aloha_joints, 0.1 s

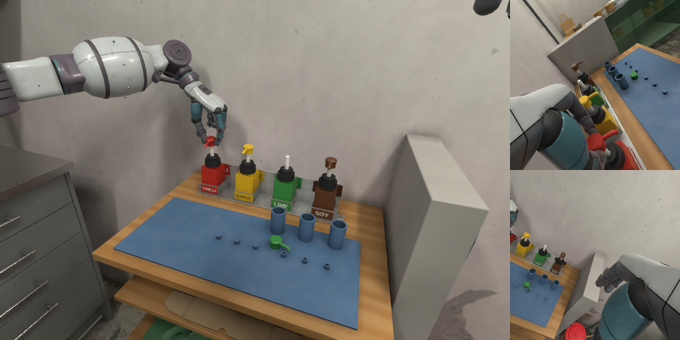R joints 130 70 -52 122 -88 108 -130, 520 -331 509, 0 0 -100, 100 0 0, 119, tips 21 -14 152, 30 130 154, 6 130 155. L joints 115 34 -82 54 119 -78 -65, 906 208 182, 0 -2 -100, -12 99 -2, 10, tips 22 -38 153, 24 -80 155, 9 -56 80. Torso joints 451. Camera 255 -270 472, 80 40 -44, 46 -89 2
[2.003, 0.588, -1.440, 0.944, 2.081, -1.355, -1.141, 0.08, 0.022, -0.038, 0.153, 0.024, -0.080, 0.155, 0.009, -0.056, 0.080, 2.277, 1.215, -0.910, 2.128, -1.534, 1.886, -2.268, 1.00, 0.021, -0.014, 0.152, 0.030, 0.130, 0.154, 0.006, 0.130, 0.155, 0.451]

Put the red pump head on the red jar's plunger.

[1.997, 0.587, -1.439, 0.942, 2.078, -1.352, -1.145, 0.00, 0.024, -0.059, 0.147, 0.027, -0.059, 0.148, 0.009, -0.056, 0.078, 2.277, 1.214, -0.911, 2.126, -1.535, 1.886, -2.268, 1.00, 0.021, -0.014, 0.152, 0.030, 0.130, 0.154, 0.006, 0.130, 0.155, 0.450]
